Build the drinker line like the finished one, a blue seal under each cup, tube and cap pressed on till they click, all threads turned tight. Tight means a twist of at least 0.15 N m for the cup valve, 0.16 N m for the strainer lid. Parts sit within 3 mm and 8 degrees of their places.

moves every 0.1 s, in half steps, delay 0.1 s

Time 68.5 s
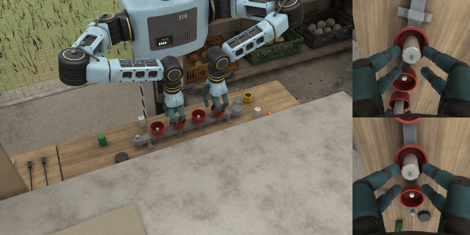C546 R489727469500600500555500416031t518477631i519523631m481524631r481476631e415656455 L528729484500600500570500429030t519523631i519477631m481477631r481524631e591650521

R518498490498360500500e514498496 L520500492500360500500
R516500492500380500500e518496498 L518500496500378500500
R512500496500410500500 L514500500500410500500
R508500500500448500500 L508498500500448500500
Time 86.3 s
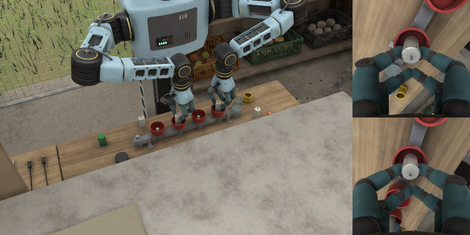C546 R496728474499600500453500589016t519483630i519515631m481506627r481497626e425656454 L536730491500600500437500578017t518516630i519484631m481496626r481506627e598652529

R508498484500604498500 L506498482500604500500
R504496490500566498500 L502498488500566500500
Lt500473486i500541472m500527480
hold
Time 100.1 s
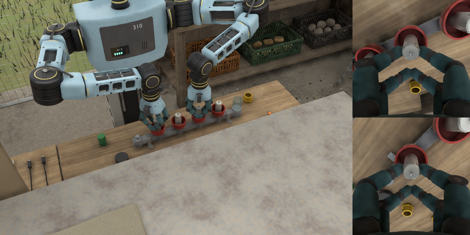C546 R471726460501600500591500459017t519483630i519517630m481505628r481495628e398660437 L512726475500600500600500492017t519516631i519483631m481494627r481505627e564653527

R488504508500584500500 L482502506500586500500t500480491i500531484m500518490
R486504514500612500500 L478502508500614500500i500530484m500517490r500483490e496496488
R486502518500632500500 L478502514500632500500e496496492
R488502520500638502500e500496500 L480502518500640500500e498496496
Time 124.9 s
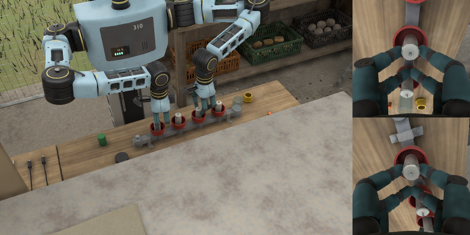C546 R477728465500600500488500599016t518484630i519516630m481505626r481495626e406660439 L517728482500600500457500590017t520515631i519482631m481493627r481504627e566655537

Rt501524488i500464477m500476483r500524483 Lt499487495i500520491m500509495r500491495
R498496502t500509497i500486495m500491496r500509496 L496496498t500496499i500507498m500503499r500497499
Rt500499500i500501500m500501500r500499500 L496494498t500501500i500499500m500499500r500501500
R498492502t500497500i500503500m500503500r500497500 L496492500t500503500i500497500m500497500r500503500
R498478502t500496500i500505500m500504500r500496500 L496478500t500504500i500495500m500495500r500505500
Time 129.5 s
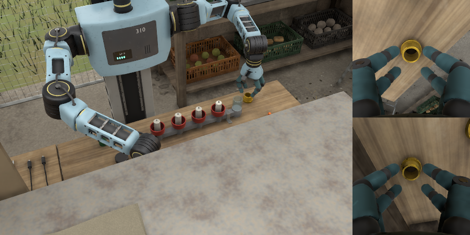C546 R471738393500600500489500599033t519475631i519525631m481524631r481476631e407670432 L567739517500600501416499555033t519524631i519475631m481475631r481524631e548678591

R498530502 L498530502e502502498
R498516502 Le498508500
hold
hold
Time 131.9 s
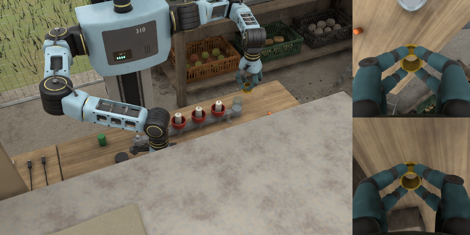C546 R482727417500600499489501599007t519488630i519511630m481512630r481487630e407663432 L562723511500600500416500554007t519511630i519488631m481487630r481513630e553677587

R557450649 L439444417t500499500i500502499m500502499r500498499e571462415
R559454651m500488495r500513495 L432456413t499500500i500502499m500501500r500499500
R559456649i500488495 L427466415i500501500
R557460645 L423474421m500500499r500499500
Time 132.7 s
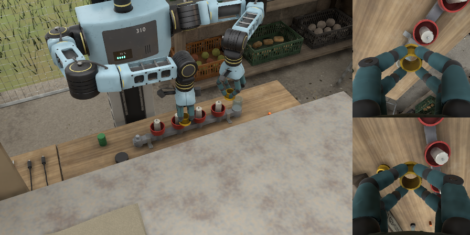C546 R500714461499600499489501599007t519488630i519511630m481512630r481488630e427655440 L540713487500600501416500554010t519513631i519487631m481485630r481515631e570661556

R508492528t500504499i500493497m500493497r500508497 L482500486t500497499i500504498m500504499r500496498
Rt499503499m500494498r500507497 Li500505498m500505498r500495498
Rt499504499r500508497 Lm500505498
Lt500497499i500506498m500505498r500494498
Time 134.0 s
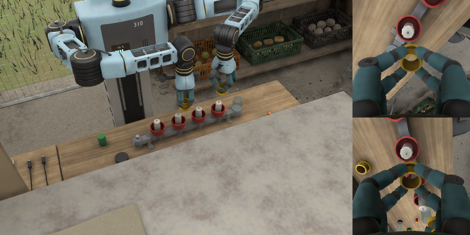C546 R499712475500600499488501599008t519487630i519512630m481512630r481487630e427655449 L535712495500600499416500554009t519512631i519487631m481486631r481514630e567660563

Rt500503499i500494498m500494498r500506498 Lm500501500r500499500
Rt500505498i500492497m500492497r500508497 Lt499500500i500501500
Rr500509496 Lr500499500
Rm500492497
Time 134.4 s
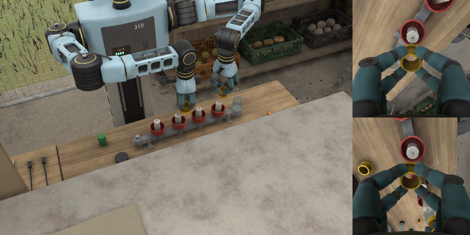C546 R499713473500600500488500599008t519487630i519511630m481512630r481487630e427655448 L536713493500600500416500554010t519513631i519487631m481485631r481514631e567660563

Ri500492497 Lm500500499
hold
Lr500500499
hold
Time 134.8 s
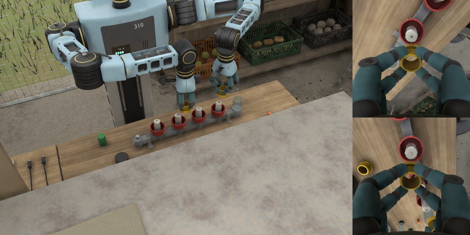C546 R499713472500600500488500599008t519488630i519511630m481512630r481487630e427655448 L536713493500600500416500554010t518513631i519487631m481485630r481514631e567660563

hold
R486502500 L492500492m500500501
R474504498 L486504482t500500499
R464510497 L480510474t500499499m500501500r500499500
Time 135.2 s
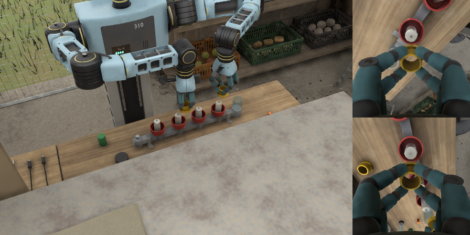C546 R498713473500600500488500599008t519488630i519511630m481512630r481487630e425655448 L535713493500600500416500554010t518513631i519487631m481485631r481515630e568659561

R462514497 L478512472
R470516499 L482514478t500497499i500505498m500505498r500495499
R480516500 L488516486t500495498i500509496m500508497r500492497
R488516502 L494516494r500492497
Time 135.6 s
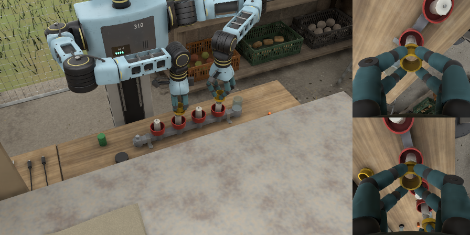C546 R493716472500600500488500599008t519488630i519511630m481512630r481487630e421656445 L532716488500600501416500554009t519512630i519487631m481486630r481514630e568657555

R494516502 L496516498t500496499
R496516500 L496514500t500496499
R498516500 L496514502t500495499m500507497r500492497
R498514500 L498512502t500496499m500506498r500493498
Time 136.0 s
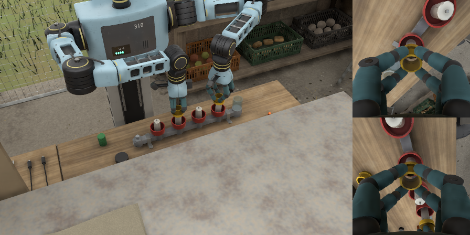C546 R492719472500600500488500599008t519488630i519511630m481512630r481487630e421657445 L532719488500600500416500554007t519512630i519488630m481487630r481514630e568658554

R498512502 L498510502t500497499i500506498m500505498r500494498
L498506500t499498499i500504498m500503499r500496499
Lt499499500i500503499m500502500r500497499
Li500502499m500501500r500498499
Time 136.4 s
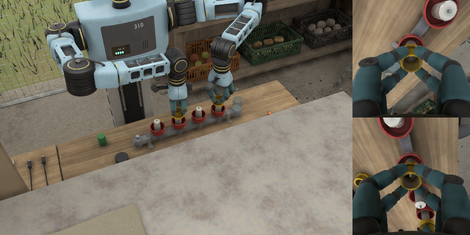C546 R492721472500600500488500599008t519488630i519511630m481512630r481487630e421658445 L532720488500600500416500554008t519512630i519488630m481487630r481514630e568658554

Lt500499500m500501500r500499500
Li500501500m500501500
R496500500 L498502502t500500499m499500500r500499500
R498512500 L498512502t499500500i500501500r500499500
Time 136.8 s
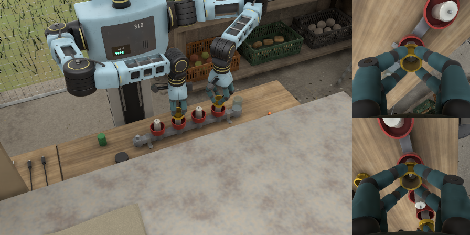C546 R492721472500600500488500599008t519488630i519511630m481512630r481487630e421658445 L532720487500600500416500554009t519512631i519487631m481486631r481515631e568658554

R498526502 L498526502
R498540502 L498540502t500499500i500502499m500501499r500498499
R498548502 L498546502
R498542502 L498540502m500501500r500499500
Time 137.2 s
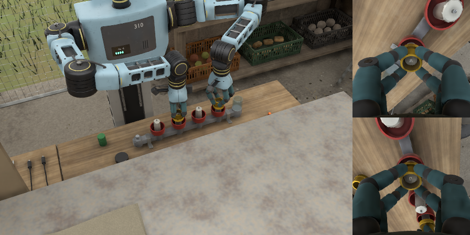C546 R492726472500600500488500599008t519488630i519511630m481512630r481487630e422661445 L532726488500600500416500554009t519513631i519487631m481486631r481514631e568659553

R498530502 L496528500i500501500
L496514502
Lt499500500
R496502500t499505498i500491496m500491496r500509496 L498500502m500500499
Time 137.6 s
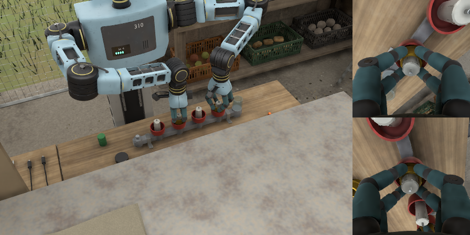C546 R492730472500600500488500599007t519488630i519511630m481512630r481487630e422663445 L532730488500600500416500554010t519512631i519487631m481486631r481515631e568660553

Rt499506498i500489496m500489496r500511496
Rt499507498i500488495m500488495r500513495
Rt500508498i500487495m500488495 Li500501500m500500501
Rt500503499i500493497m500493497r500508497 Li500501500m500500501r500500499
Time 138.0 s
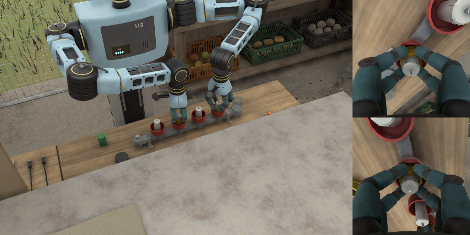C546 R492731472500600500488500599007t519488630i519511630m481512630r481488630e422663445 L532730488500600500416500554010t518513631i519487631m481485630r481514631e568660553

R498500500t500495500i500504500m500503500r500497500 L498498500t500501500i500499500m500499500r500501500
R498498500t499489501i500511501m500511501r500490501 Lt500504500i500496500m500497500r500504500
R498494500t499489501i500512501m500512501r500489501 L498494500t500506500i500494500m500494500r500506500
R498480500t499491501i500512501m500511501r500489501 L498482500t500511500i500489500m500490500r500510500
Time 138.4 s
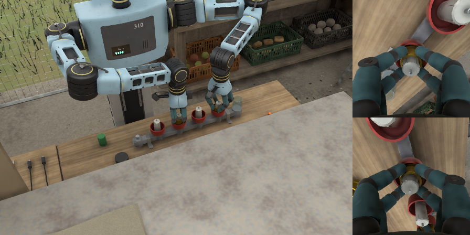C546 R492730472500600500488500599019t519481630i519517630m481517630r481483630e422663445 L532730488500600500416500554014t519515631i519485631m481484631r481517631e568660553

R494460500i500506501m500505501r500494501 L496466500i500492500m500494500r500507500
R484432488t500499500i500502500m500501500r500498500 L492442490500496498500t500504500i500496500m500497500r500503500
R469416469t500501500i500499500m500499500r500501500 L488428474500490498500i500499500e500470474
R445438433r500501500 L477448440500480500500e495460430
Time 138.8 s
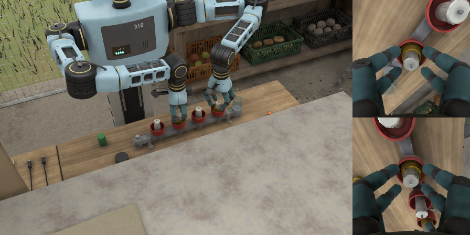C546 R491723471500600500488500599033t518475631i519524631m481524631r481476631e419658444 L531724487500600500415500553031t519524631i519477631m481477631r481524631e568658552

R422474403 L464482409500472500500
R408510386500500500500 L458514387500466500500
R404530380 L456528381500464500500
R404542382 L456536385498464500500
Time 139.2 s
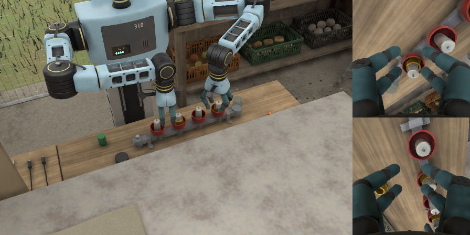C546 R478719455501600500488500599031t518476631i519523631m481523631r481477631e401658438 L526721471500600501408500538030t519523631i519477631m481477631r481524631e565652532

R404548386 L458542387496464500500
R406550388 L458544389496464500500
R410550392 L460544393496464500500
R420546403 L464540407498470500500
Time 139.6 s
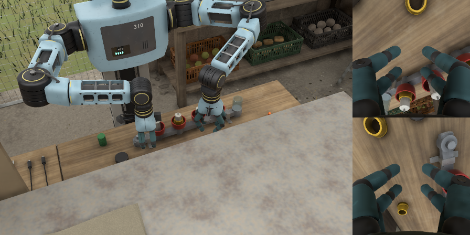C546 R462727435500600500488500599031t518476631i519523631m481523631r481477631e384662438 L519728451500600501401500517030t519523631i519477631m481477631r481523631e556654512

R435540421 L471536422498474500500
R453530445 L479526446498482500500
R471518466 L487518466496488500500e471508466
R486508484 L494510484
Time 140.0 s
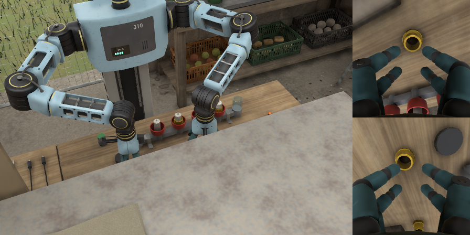C546 R451734421500600500488500599031t518476631i519523631m481523631r481477631e377665439 L514733438500600501400500503030t519523631i519477631m481477631r481523631e549657502

L498504494
R498500500
hold
hold
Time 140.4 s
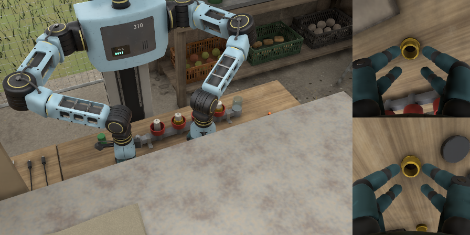C546 R450734420500600500488500599031t518476631i519523631m481523631r481477631e377665439 L513734437500600500400500501030t519523631i519477631m481477631r481523631e548657501

hold
hold
L502498504
R502498504 L504500504
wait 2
R500498502
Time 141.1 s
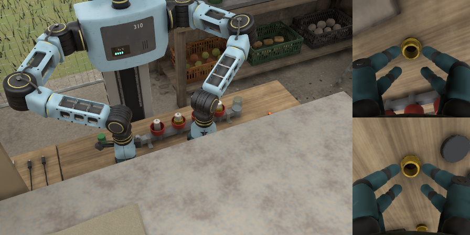C546 R450734420500600500488500599031t518476631i519523631m481523631r481477631e377665439 L514734437500600500400500501030t519523631i519477631m481477631r481523631e549657502

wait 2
R498510500 L498508502
R498522500 L498520502
R498536500 L500536500
R498544500 L500544500
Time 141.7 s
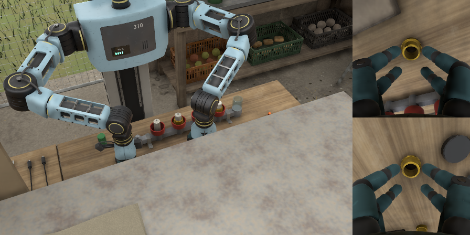C546 R450737420500600500488500599031t518476631i519523631m481523631r481477631e378666439 L514737437500600500400500501030t519523631i519477631m481477631r481523631e548658501

R500540502 L498540502
R500530502 L498528502
L500516502
L500506502
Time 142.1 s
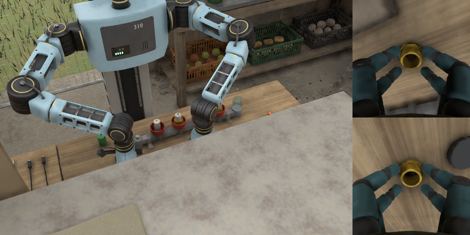C546 R450743419500600500488500599031t518476631i519523631m481523631r481477631e379669439 L514743436500600500400500501030t519523631i519477631m481477631r481523631e548661500

hold
hold
Rt500505500i500495500m500496500r500505500 Lt500495500i500505500m500504500r500496500
hold
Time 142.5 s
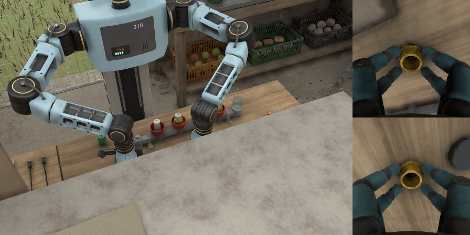C546 R450744419500600500488500599029t518477631i519522631m481523631r481478631e379669439 L514744436500600500400500501028t519522631i519478631m481477631r481523631e548661500

Rt500505500i500495500m500496500r500505500 Lt500495500i500505500m500504500r500496500
Rt500505500i500495500m500496500r500505500 Lt500495500i500505500m500504500r500496500
Rt500505500i500495500m500496500r500505500 Lt500495500i500505500m500504500r500496500
Rm500496500 Lt500497500m500504500r500496500
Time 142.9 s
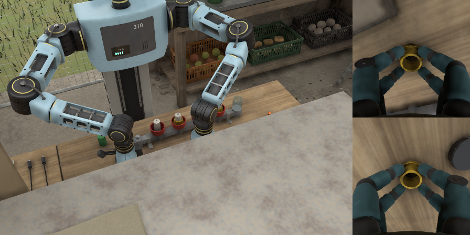C546 R450743419500600500488500599016t518484631i519516631m481518631r481484631e378669439 L514744437500600500400500501015t519515631i519484631m481482631r481518631e548661500

Rt500502499i500496499m500496499r500504499 Li500502499
Rt500505498i500491497m500491497r500509497 Lt500495498i500508497m500508497r500492497
Rt500507497i500489495m500490496r500511495 Lt500491496i500514494m500514494r500486494
Ri500490496r500510496 Lt500490496i500515494m500515494r500485494
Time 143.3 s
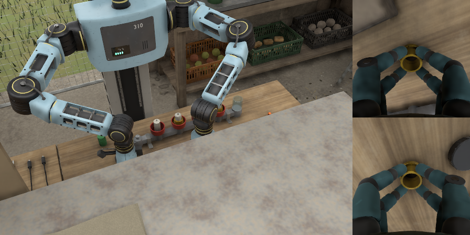C546 R450743419500600500488500599010t518487630i519513630m481514630r481487630e378669439 L514744436500600500400500501009t519512630i519488630m481486630r481514630e548661500

R498496502m500491497 L500496502
R500482504e504484498 L500482504
R502462508i500490496r500510496e502476498 L500462508
R514434528m500491496e504470498 L498432528
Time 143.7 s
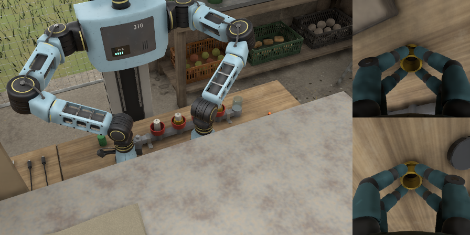C546 R450741420500600500488500599009t518487630i519513630m481514630r481487630e378667438 L514741437500600500400500501006t519511630i519489630m481487630r481514630e548660501

R531410553t500506498m500490496 L497408556t500494498
R549404581i500489496m500489496r500511496 L495400586
R562410601t500508497i500487494m500488495r500513494 L496404610i500511495m500512495r500488495
R568424615 L494416624i500510496m500511496
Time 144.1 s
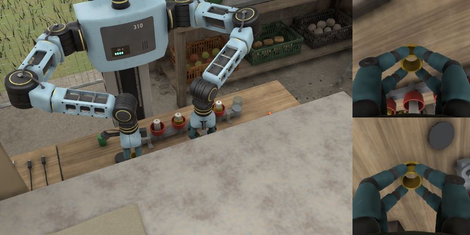C546 R458726431500600499488501599009t519488630i519513630m481513630r481487630e382661438 L513725449500600499400500501005t519511630i519490629m481487630r481514630e556652511

R572434621 L494426632t499495498i500509496m500510496r500489496e544466593
R574442623 L492436636t499496498i500508496m500509496r500490496
R572452619 L492448634i500507497m500508497r500491497
R564466609 L492468622504500500500t499497499
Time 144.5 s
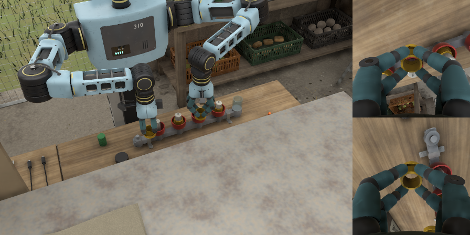C546 R471715452500600499489501599008t519488630i519512630m481513630r481488630e396655438 L513714472500600498400500501005t519511629i519490629m481487630r481514630e563647529

R552478591 L494486602t499496499i500508497m500509497
R535494563 L495504570t500495498i500509496m500510496r500489496
R521506538 L495514540
R508508518 L496514518t500496498i500508497m500509496r500490496
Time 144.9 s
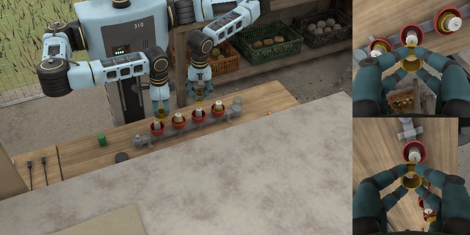C546 R478713464500600499488501599008t519488630i519512630m481513630r481488630e406654440 L512713485500600499400500501005t519510629i519490629m481487630r481514630e566650539

Lt499499500i500504499m500505498r500494498
hold
hold
hold
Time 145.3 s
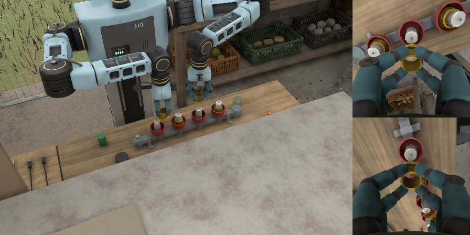C546 R479714465500600500488500599008t519488630i519512630m481513630r481488630e407655440 L512714486500600500400500501006t519512630i519489630m481486630r481515630e566650539

hold
R496500500 L496498500
R496500498 Li500503498m500504498r500495498
L496498500i500503499m500504499
R496500500 Lt500499500
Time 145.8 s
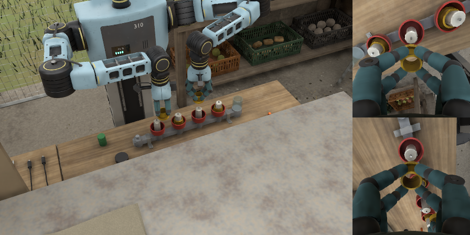C546 R479714465500600500488500599008t519488630i519512630m481513630r481488630e407655440 L512714486500600500400500501007t519511630i519489630m481486630r481515630e566650539

Lt500498499
hold
hold
R488500500 L498502490
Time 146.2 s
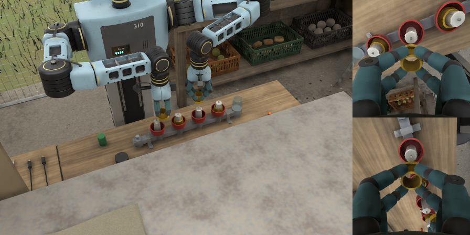C546 R479714465500600500488500599008t519488630i519512630m481513630r481488630e406655440 L512714486500600500400500501007t519511630i519488630m481486630r481515630e566650539

R478502498 L498504480
R468506497 L498506472
R466510497 L497508470i500505498m500505498r500494498
R472512498 L498510474
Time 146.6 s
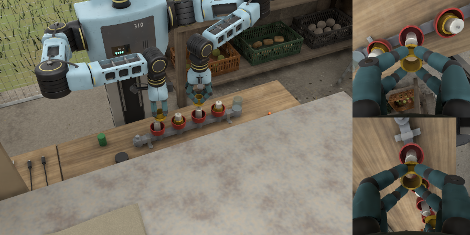C546 R475715464500600500488500599008t519488630i519512630m481513630r481488630e402655439 L512715482500600500400500501007t519511630i519488630m481486630r481515630e566650535

R482512500 L498512484
R490512500 L498512492
R496514500 L498514500m500506498e498498494
R498514500 L498514502
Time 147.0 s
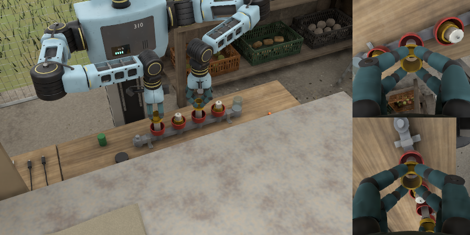C546 R472717464500600500488500599008t519488630i519512630m481513630r481488630e401656439 L512717479500600500400500501006t519511630i519489630m481486630r481515630e565650533

R498514502 L498514502t499498499
R498514502 L498514500
R498512502 L498512500
Lt500497499i500506498m500507498r500493498
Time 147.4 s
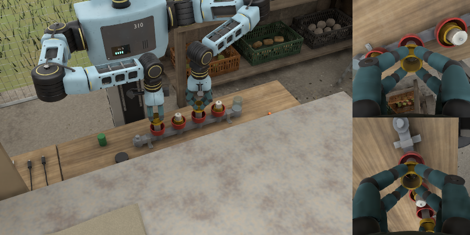C546 R472720464500600500488500599008t519488630i519512630m481513630r481488630e401657438 L512720479500600500400500501006t519511630i519489630m481486630r481515630e565650532

L498502502i500507497m500508497r500492497
hold
Lm500507497
Lt499497499i500506498
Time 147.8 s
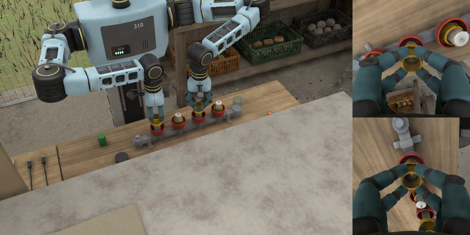C546 R472720464500600500488500599008t519488630i519512630m481513630r481488630e401658438 L512721480500600500400500501005t519511630i519490630m481487630r481515630e565650532

R498502500 L498502500
R498512502 L498512502
R498526502 L498526502
R498540502 L498540502
R498548502 L500548502
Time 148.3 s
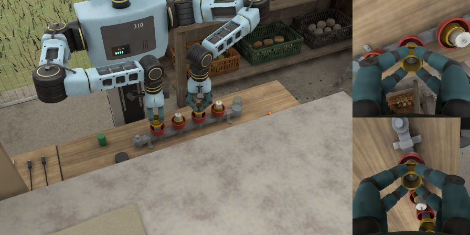C546 R472723464500600500488500599008t519488630i519512630m481513630r481488630e401659438 L512723480500600500400500501006t519511630i519489630m481487630r481515630e565652531

R498542500 L500542502
R498528502 L498530502
R498514502
hold
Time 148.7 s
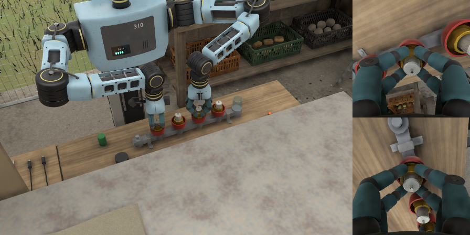C546 R473730464500600500488500599008t519488630i519512630m481513630r481488630e402662438 L512730480500600500400500501006t519511630i519489630m481487630r481515630e565654530

Ri501487495m501487495r501513495 Li500505498m500506498r500493498
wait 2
Rt500506498i501489496m501490496r501511496 Lt500498499
R498498500t500502499i500495498m500496498r500505498 L498498500t500501500i500501499m500503499r500496499
R498496500t500499500i500501500m500501500r500499500 Lt499508501i500493500m500495500r500504500
